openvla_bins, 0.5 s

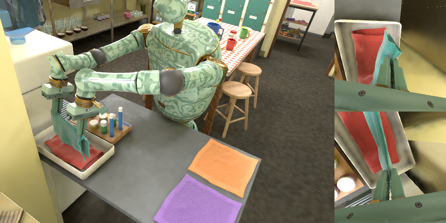R -459 0 1016, -24 88 41, -62 19 -76, 6. L -328 78 927, -25 88 40, -60 18 -77, 4. Base. Camera 816, 11 -81 -58

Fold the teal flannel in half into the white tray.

103 150 112 117 91 119 16 116 140 128 117 93 118 0 128 128 128
